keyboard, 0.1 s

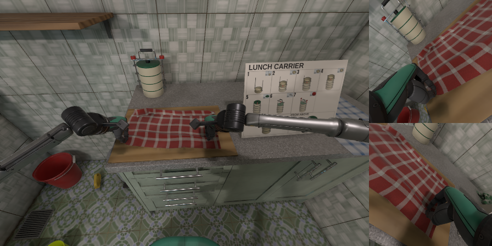R 100 429 364, -1 100 0, -15 0 99, 0, tips 16 40 123, 16 55 124, 7 45 63, -10 43 56, -22 42 51. L -245 429 361, 2 100 2, -8 2 -100, 0, tips 15 -33 124, 19 -43 123, 6 -44 64, -10 -41 57, -21 -41 52. Base. Head 0 40. Camera 1363, 0 69 72, 100 0 0

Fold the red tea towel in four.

L> thumb 0 1 0 index -1 -2 1
